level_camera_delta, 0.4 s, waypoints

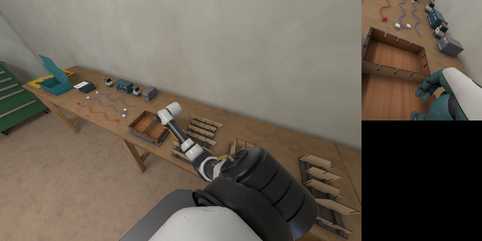R -124 614 563, -7 100 3, -58 -6 81, 25, tips 15 27 124, 24 67 125, 6 67 125, -10 40 66, -21 39 59. Base. Head -42 46. Camera 704, 0 73 69, 100 0 0

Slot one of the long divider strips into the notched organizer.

R610500464497554497501t500500500i500501500m500500500r500500499l500500500 B500500500 E500500
